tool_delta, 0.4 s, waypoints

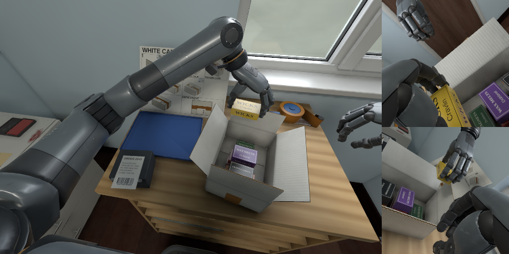R 400 318 244, -13 98 13, -73 -18 66, 14, tips 17 32 123, 25 61 125, 6 62 124, -14 62 121. L 173 329 376, 4 100 2, -93 3 37, 78, tips 16 2 124, 28 -93 125, 6 -93 125, -17 -93 121. Base. Camera 560, 0 74 67, 100 0 0

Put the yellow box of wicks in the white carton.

R500500500t499499501i500500500m500500501r500500500 L503460562501499502485t501472500i499514500m500508500r500505500 B500500500
